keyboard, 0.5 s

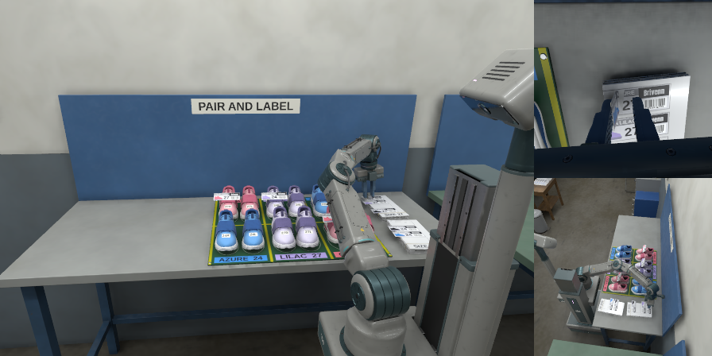R 436 544 1318, 12 99 3, 98 -12 15, 22. Base. Camera 585, 0 34 94, 100 -1 0

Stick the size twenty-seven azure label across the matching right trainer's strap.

> a1 f2 j1 x3
